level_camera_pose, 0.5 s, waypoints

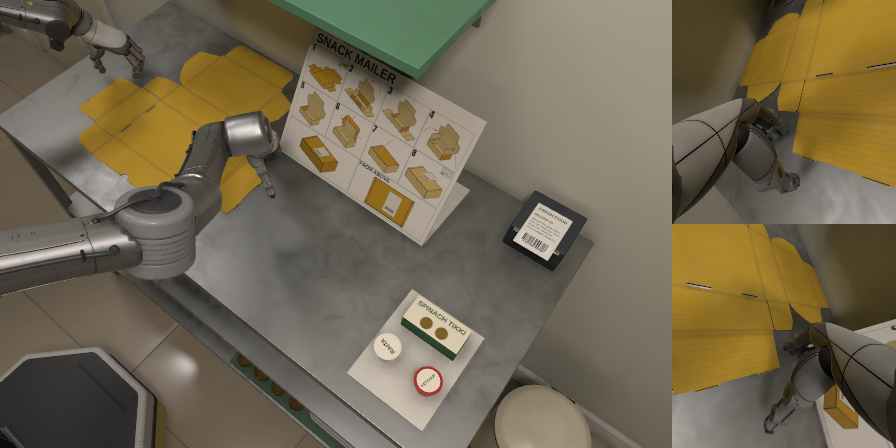R -159 994 751, 15 98 -16, -10 17 98, 104, tips 9 -10 133, 25 112 135, 6 113 135, -11 113 131. L -572 997 1092, -19 98 11, -97 -18 -14, 64, tips 12 -11 134, 25 -91 136, 6 -91 135, -11 -91 131. Base. Camera 1872, 0 85 53, 100 0 0
R460748438515598484490517598104t500500500i500500500m500500500r500500500 L357749523481598511403482486064t500500500i500500500m500500500r500500500 B500500500

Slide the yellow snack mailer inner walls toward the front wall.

R454749430516597484490517598104 L351750515481598511403483486064t500501500
